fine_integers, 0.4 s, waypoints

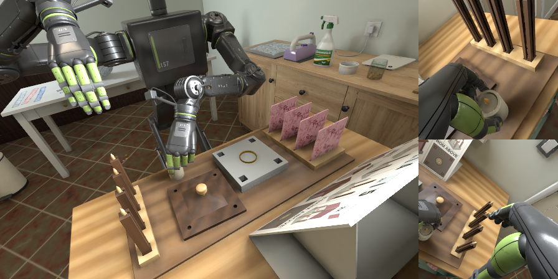R 424 -284 1123, -1 0 -100, 100 0 -1, 96, tips 15 -12 123, 21 106 124, 4 106 125, -13 107 122, -28 104 102. L 465 -182 884, -13 -22 -97, -86 50 0, 24, tips 15 -19 124, 15 -71 125, 6 -43 71, -10 -40 63, -21 -39 57. Base. Camera 911 -247 1277, -75 31 -59, 46 88 -12
42437,-28435,112281,-22176,-22177,94,9600,1495,-1203,12307,2111,10564,12424,395,10632,12533,-1254,10667,12163,-2815,10435,10223,46511,-18248,88404,14534,-25246,1867,2373,1506,-1867,12425,1546,-7149,12518,612,-4332,7149,-966,-3984,6311,-2075,-3890,5729,0,0,0

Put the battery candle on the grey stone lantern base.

42432,-28427,112291,-22180,-22182,104,9600,1492,-1200,12307,2112,10562,12425,393,10631,12533,-1256,10666,12164,-2816,10434,10224,48194,-14063,92027,14539,-25246,1869,874,1616,-3744,12030,1722,-5515,12091,617,-4337,6644,-957,-3974,5823,-2050,-3897,5345,-2,-4,2
